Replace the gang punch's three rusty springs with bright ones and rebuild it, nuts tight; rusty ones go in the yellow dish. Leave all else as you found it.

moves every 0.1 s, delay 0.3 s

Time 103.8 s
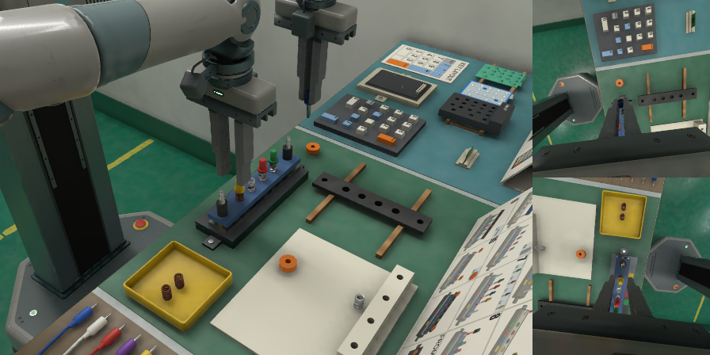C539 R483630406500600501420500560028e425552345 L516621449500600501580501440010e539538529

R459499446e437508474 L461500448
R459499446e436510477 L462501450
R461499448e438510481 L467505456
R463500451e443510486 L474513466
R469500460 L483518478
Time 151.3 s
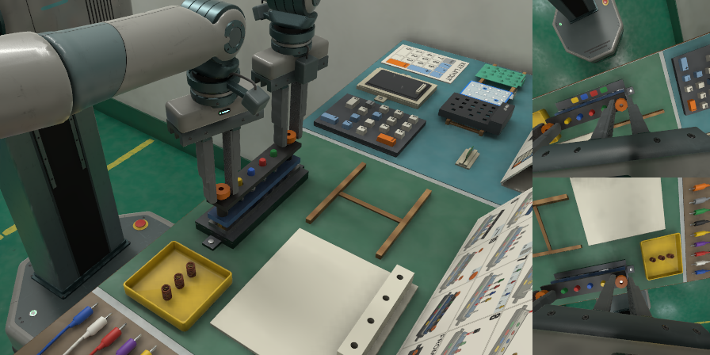C539 R482634404500600500417500445027e424556343 L509634441500600500587500549027e536536515

R499500500500504500500 L499501500500576500500e507518502
R499500501500521500500 L499501500500576500500
R499500501500542500500e500495501 L499501500500576500500
R499500501500560500500 L499501500500576500500
R499500501500569500500 L499501500500576500500e506516502
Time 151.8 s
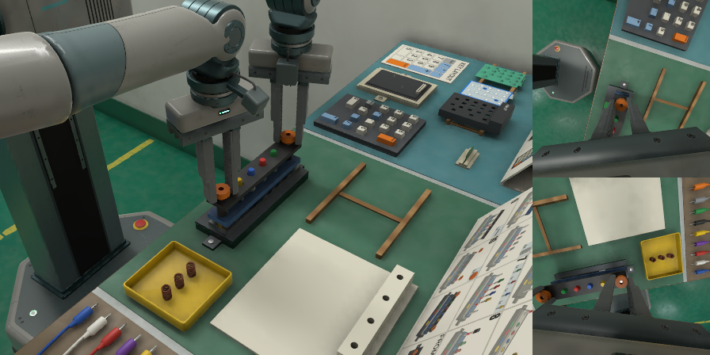C539 R482634404500600500414500449027e423556343 L509634441500600500592500460027e539542516

R499500500500573500500 L499501500500576501500
R499500500500575500500e500490503 L499501500500576501500e505515501
R499500500500575500500 L499501500500576500500
R499500500500576500500 L499501500500576500500
R499500500500575500500e501489504 L499501500500576500500e503514499
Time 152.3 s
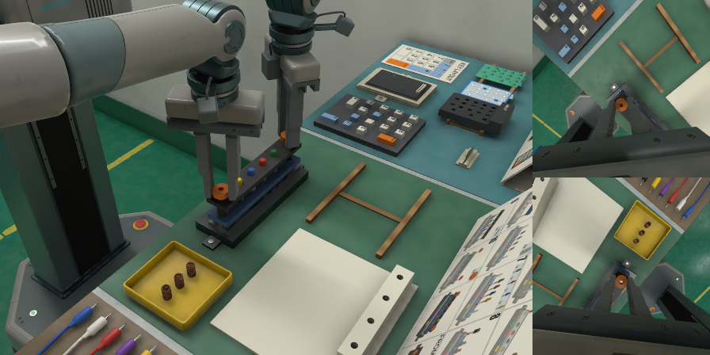C539 R482634404500600500407500536027e423553344 L510634440500600500512500401027e541548517

R499500500500576500500 L499501500500576500500
R499500500500575500500 L499501501500576500500
R499500500500575500500e501488505 L499501501500575500500e503513500
R499500500500575500500 L499501501500569500500
R499500500500576500500 L499501501500559500500
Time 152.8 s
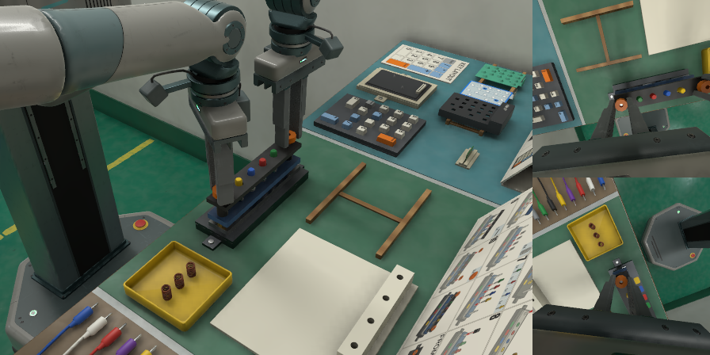C539 R482634404500600501495499600027e423548345 L509634440500600500414500449027e542553517

R499500500500576500500e501486506 L499501501500541500500
R498500500500576500500
R498500500500575500500
R498500500500575501500e502485508
R498500500500575501500
